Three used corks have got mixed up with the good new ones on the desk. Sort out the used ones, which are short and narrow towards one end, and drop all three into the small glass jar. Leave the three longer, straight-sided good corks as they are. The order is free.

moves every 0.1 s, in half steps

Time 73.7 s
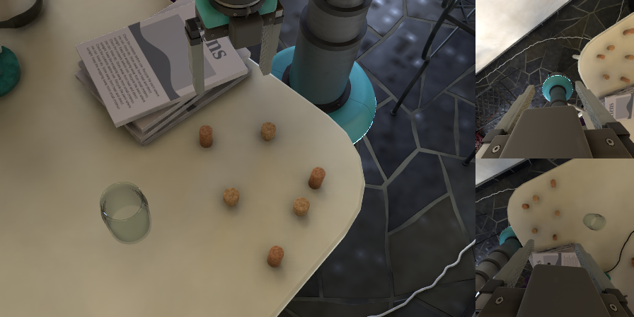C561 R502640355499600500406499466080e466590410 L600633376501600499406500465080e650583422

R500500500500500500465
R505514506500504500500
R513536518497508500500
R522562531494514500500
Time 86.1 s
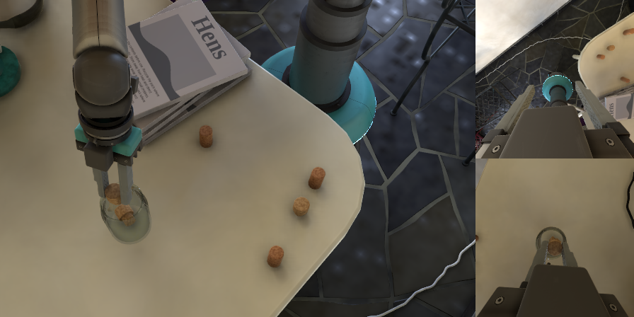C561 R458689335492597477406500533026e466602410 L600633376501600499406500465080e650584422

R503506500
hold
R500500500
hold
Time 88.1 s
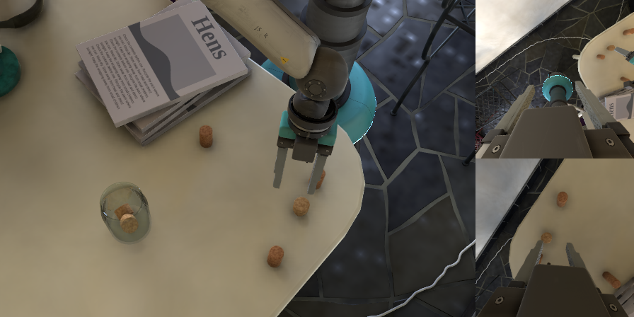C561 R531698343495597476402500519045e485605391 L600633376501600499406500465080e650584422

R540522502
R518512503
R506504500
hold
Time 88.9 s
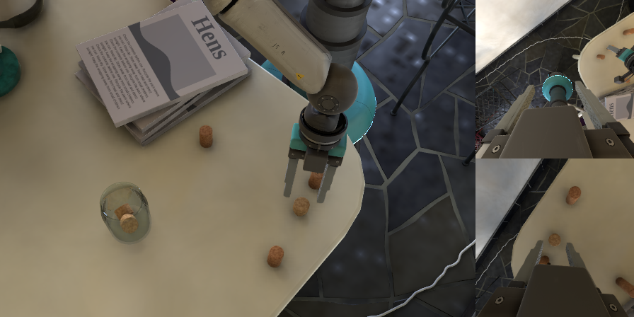C561 R534706341495597476402500519045e491608387 L600633376501600499406500465080e650584422

R498546489
R498536491
R499524493
R500512497
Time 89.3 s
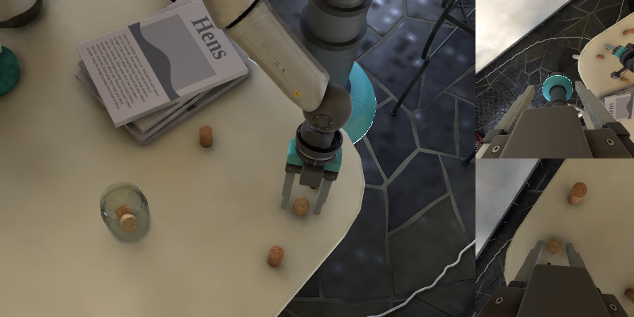C561 R533712339495597476402500519045e495612386 L600633376501600499406500465080e650584422

hold
R500500500
R499500499500500500460
R499500499500500500460
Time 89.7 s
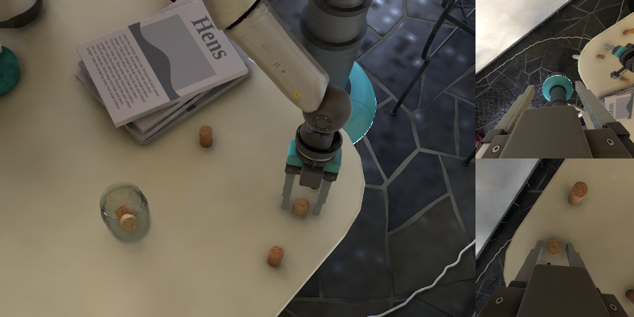C561 R533713339495597476402500519039e495613386 L600633376501600499406500465080e650584422

R500500500500500500460
R500500500500500500465
hold
hold
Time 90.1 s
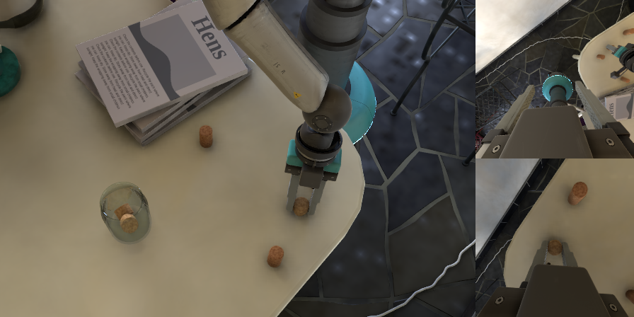C561 R533713339495597476402500519026e495613386 L600633376501600499406500465080e650584422

hold
hold
R494478500
R483454499
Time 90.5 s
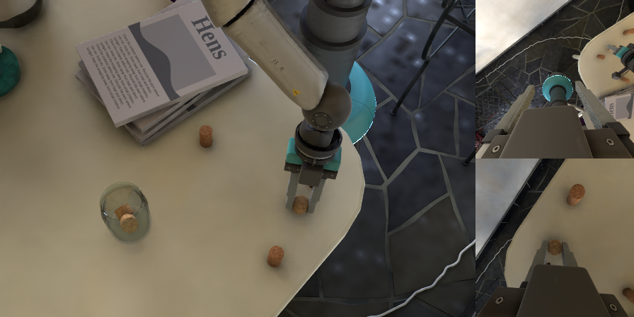C561 R533709339495597476402500519026e494612387 L600633376501600499406500465080e650584422

R462438496500502500500
R439434495500504500500
R422436494500504500500e440462537
R415444495500506500500
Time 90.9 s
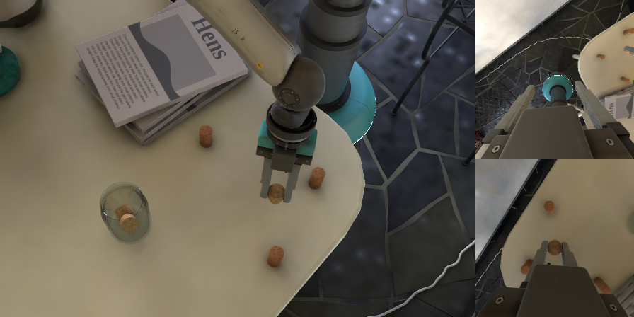C561 R519696338495597476402500522026e483604393 L600633376501600499406500465080e650583422

R411452493500506500500
R408458493500506500500
R404462491500506500500
R403468490500506500500
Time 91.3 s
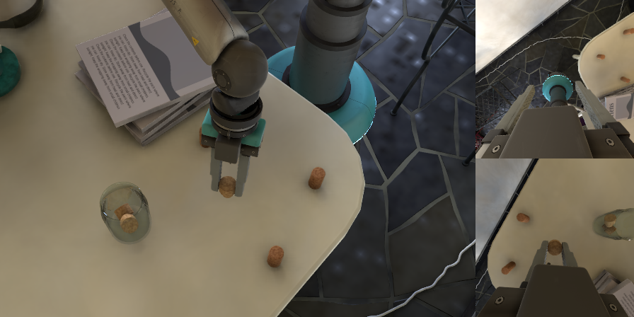C561 R499687337494597477404501526026e472601402 L600633376501600499406500465080e650583422

R401472491500506503500
R401476491500506503500
R401482491500506500500
R400490493500504500500
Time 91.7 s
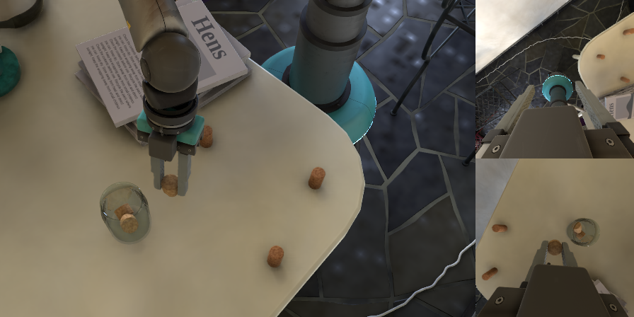C561 R477682335493597477405500531026e466600409 L600633376501600499406500465080e650583422

R404500491499504501500
R415508492499504501500
R439514495
R462516496
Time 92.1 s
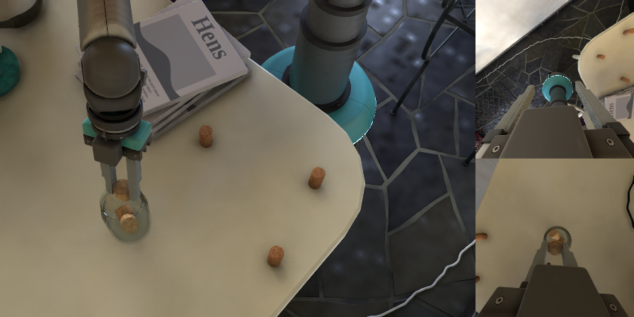C561 R461684334492597477405500532026e465601411 L600633376501600499406500465080e650583422

R483510499
hold
R500500500500502500500
hold
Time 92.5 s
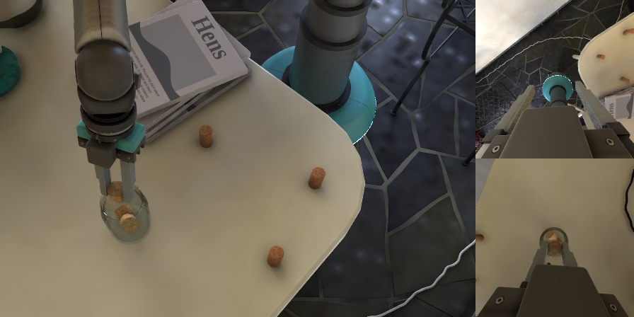C561 R460685334492597477406500533026e466601410 L600633376501600499406500465080e650583422

R501502499
R500512500
R500520500
R501518501
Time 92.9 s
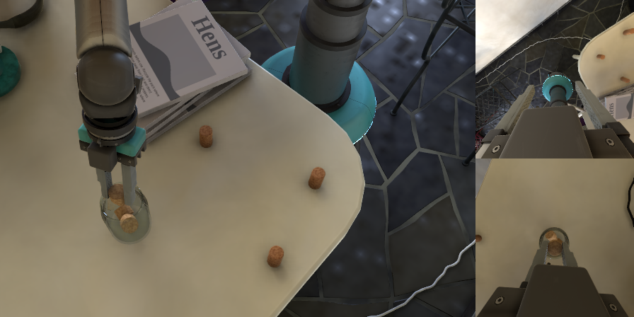C561 R460688334492597477406500533026e466602409 L600633376501600499406500465080e650583422

R500512500500500500519
hold
R500502500
hold
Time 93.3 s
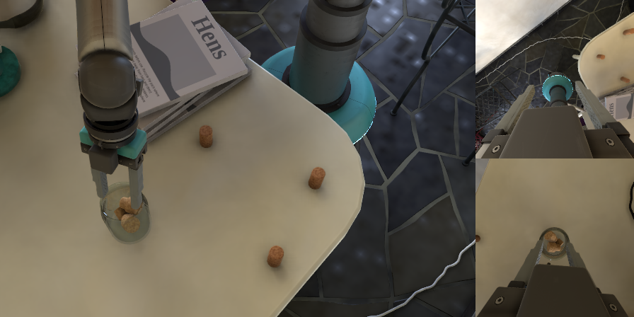C561 R460689334492597477406500533045e467602409 L600633376501600499406500465080e650583422

hold
hold
R511472504500500500535
R524442509
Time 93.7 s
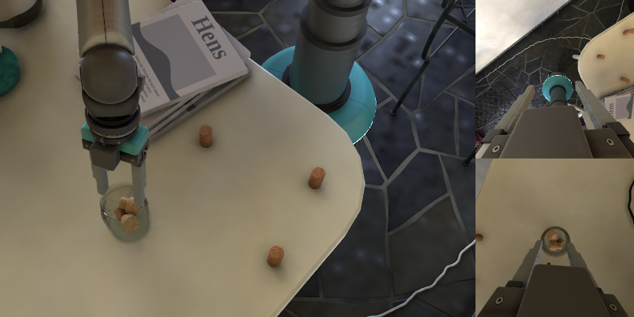C561 R462685335492597477406500533053e466601410 L600633376501600499406500465080e650583422

R543424515
R558424521
R556442518
R539466514
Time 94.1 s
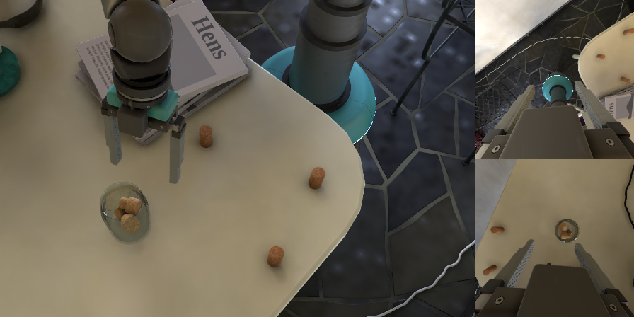C561 R473671338492597477406500533080e462598416 L600633376501600499406500465080e650583422

R519486507
R507496502
hold
hold
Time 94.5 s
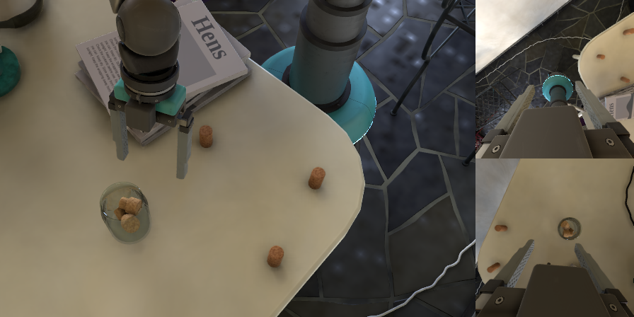C561 R474670339492597477406500533080e462598417 L600633376501600499406500465080e650583422

hold
hold
hold
hold
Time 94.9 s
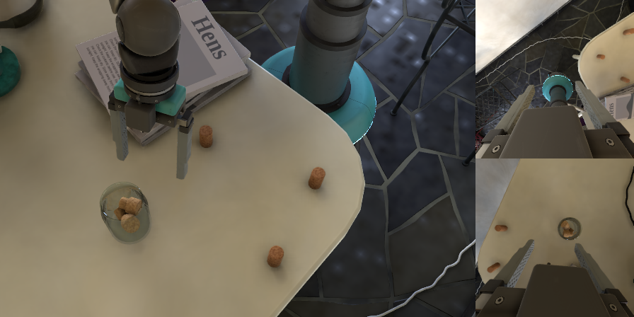C561 R474670339492597477406500533080e462598416 L600633376501600499406500465080e650583422

hold
hold
hold
hold
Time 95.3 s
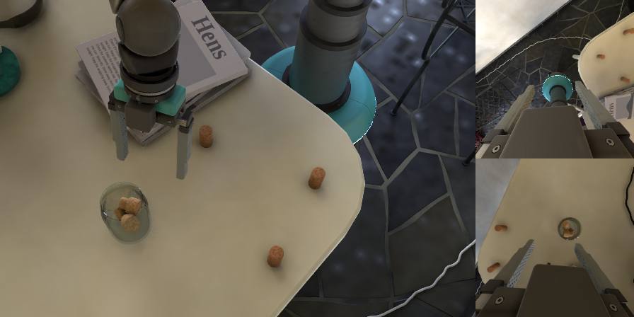C561 R474670339492597477406500533080e462598416 L600633376501600499406500465080e650583422

hold
hold
hold
hold
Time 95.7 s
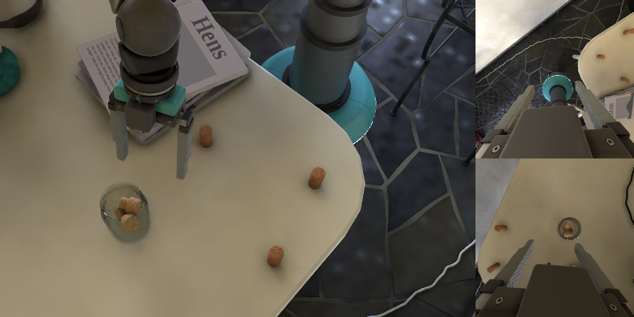C561 R474670339492597477406500533080e462598416 L600633376501600499406500465080e650583422

done
